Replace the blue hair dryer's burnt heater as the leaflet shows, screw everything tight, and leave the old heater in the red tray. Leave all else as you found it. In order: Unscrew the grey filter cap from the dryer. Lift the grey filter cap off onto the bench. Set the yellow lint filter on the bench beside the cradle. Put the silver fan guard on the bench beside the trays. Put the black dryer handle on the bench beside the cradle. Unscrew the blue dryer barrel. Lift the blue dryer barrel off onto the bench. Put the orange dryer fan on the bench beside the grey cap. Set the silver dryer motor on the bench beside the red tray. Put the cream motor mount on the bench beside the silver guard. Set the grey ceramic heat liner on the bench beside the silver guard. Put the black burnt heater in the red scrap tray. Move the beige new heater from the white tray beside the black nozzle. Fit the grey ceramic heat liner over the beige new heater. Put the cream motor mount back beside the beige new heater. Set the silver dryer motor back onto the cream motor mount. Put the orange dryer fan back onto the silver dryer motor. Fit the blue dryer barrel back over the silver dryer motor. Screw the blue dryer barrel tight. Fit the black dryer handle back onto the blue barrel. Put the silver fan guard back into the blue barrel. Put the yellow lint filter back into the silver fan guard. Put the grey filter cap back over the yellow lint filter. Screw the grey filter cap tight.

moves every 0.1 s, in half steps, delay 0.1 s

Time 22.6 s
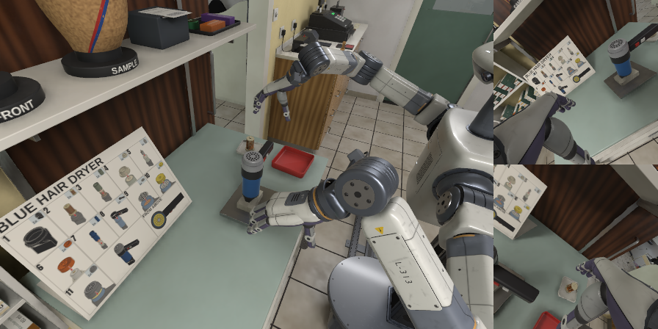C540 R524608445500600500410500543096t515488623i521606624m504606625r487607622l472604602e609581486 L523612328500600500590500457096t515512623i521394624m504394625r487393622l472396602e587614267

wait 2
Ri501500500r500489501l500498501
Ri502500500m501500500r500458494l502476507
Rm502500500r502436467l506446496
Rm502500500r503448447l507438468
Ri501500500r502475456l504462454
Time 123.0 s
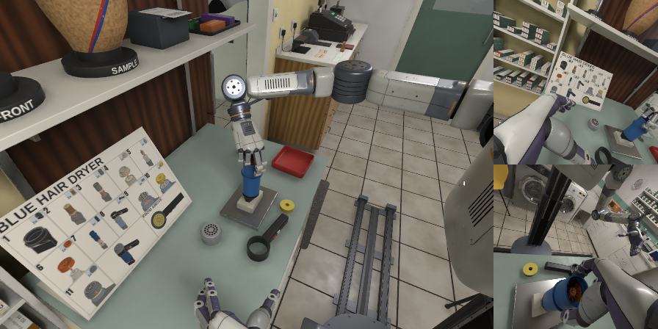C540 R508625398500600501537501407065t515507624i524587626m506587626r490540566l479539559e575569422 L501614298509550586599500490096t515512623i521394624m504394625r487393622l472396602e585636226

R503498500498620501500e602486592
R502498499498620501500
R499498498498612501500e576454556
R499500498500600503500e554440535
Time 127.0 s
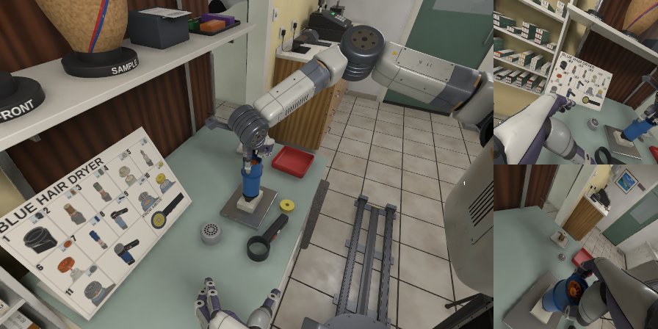C540 R508625398500600500522500597051t515513624i524579625m506579625r490540559l479540553e569546411 L501614298509550586599500490096t515512623i521394624m504394625r487393622l472396602e585636226

R500498500500376500500t500514499i499493500m500492499r499501499l500501499
R502500499500376500500t500523496i499489498m500488497r499502499l500501500e572478574
R500500497500376500500t502536491i498483497m500483495
R500500497500378500500t503542488i498480496m500480494e577494568
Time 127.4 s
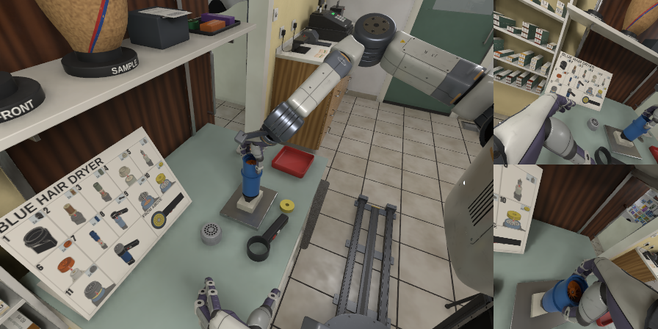C540 R508625398500600500444500583052t515512625i524579626m506579626r490541557l478541551e581543426 L501614298509550586599500490096t515512623i521394624m504394625r487393622l472396602e585636226

R500500500500382500500t503542487i498479496m500479494l500501500
R501500502499390498500t502540489i498480496m500480494e561498545
R501500502497410500500t502537490i498481497m500481495r500501499l500500499
R500500500497426500500t501532492i498484497m500483496
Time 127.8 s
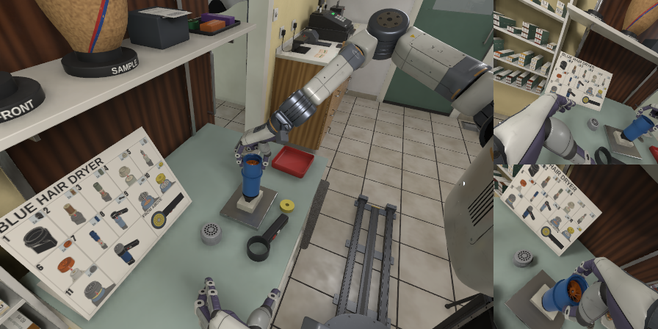C540 R508625398501600501402500519050t515513624i524579625m506579625r490543557l478542551e594542437 L501614298509550586599500490096t515512623i521394624m504394625r487393622l472396602e585636226

R498500501497436500500t500526495i498487498m500487497
R498500501500438500500t500520497i499490499m500489498e513528515
R498500501500438500500t500517497i499492499m500491498e513562522
R500500500500436500500t500515498i499493499m500492498e512588524
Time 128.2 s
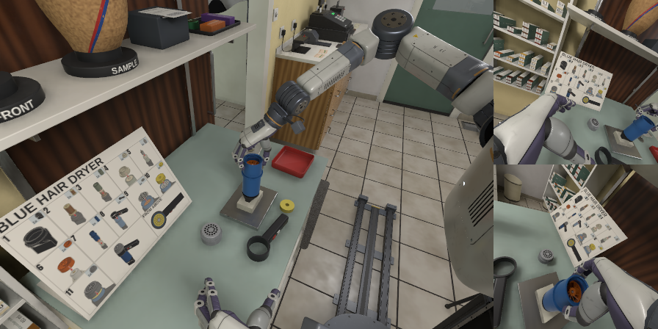C540 R508625398500600500404500473051t515513625i524579625m506579626r490543556l478542551e598544440 L501614298509550586599500490096t515512623i521394624m504394625r487393622l472396602e585636226

R501500502500434500500t500517497i499492499m500491498
R501500502500428500500t500526495i499487498m500487497l501500501
R500500500500416500500t502538490i498481497m500482495r500500501
R500500500500404500500t502542488i498479496m500479494
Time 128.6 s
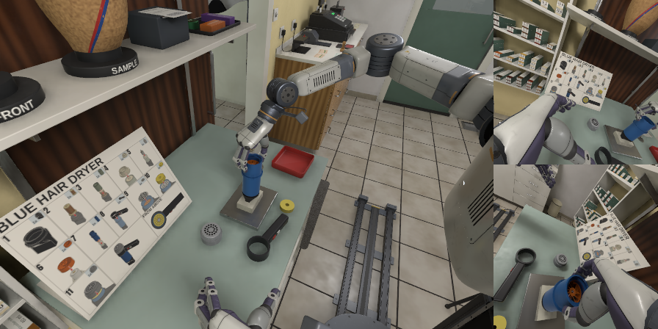C540 R508625398500600500424500435051t515513624i524579625m506579625r490543556l478541551e599559443 L501614298509550586599500490096t515512623i521394624m504394625r487393622l472396602e585636226

R500500500500392500500
R500500500500382500500t502539489i498480496m500480494r500500499e414526434
R500500500500378500500t502535491i498482497m500482495l500500499
R499500498503384500500t501530493i498485497m500485496
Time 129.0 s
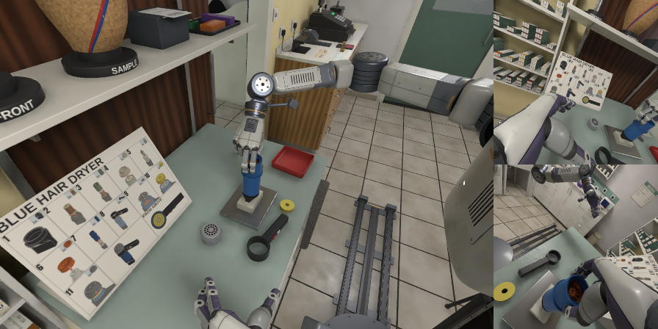C540 R508625398500600499482500402050t515513624i524579625m506579625r490543557l478542551e588568435 L501614298509550586599500490096t515512623i521394624m504394625r487393622l472396602e585636226

R499500498502402499500t501525495i498487498m500487497
R500500500502424499500t500519497i499491499m500490498e436490420
R501500502502454499500t500507500i500497500m500496500
Rt500499500i500501500m500501500
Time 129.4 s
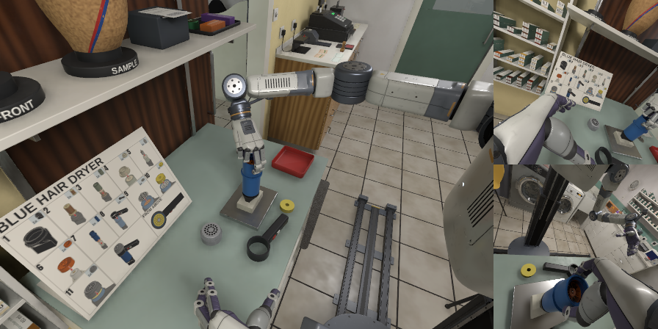C540 R508625398500600499546499411051t515513624i524579625m506579625r490543556l478542551e572569419 L501614298509550586599500490096t515512623i521394624m504394625r487393622l472396602e585637226

R501500502t500498500i500503500m500503500
Rt500497500i500505500m500505500
Rt500493500i500509500m500509500r500499502l500500503
Rt500495500i500505500m500506500r500498506l500499503
